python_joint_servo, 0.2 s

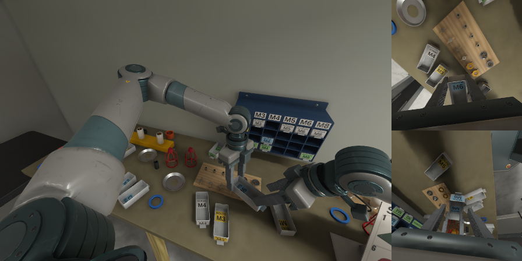R joints 88 26 -86 124 -101 66 -157, 489 69 189, 11 49 -86, -98 22 0, 68. L joints 105 44 -111 120 98 -69 -29, 512 174 138, -3 -14 -99, 98 -21 0, 51. Torso joints 736. Base. Head 38 34. Camera 125 56 629, 65 52 -56, 62 -78 0
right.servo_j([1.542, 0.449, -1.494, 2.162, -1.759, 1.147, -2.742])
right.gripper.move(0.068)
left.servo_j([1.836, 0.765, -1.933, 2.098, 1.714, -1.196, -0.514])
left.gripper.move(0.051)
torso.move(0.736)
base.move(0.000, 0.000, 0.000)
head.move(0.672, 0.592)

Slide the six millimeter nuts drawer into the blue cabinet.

right.servo_j([1.495, 0.449, -1.523, 2.154, -1.813, 1.126, -2.757])
left.gripper.move(0.040)
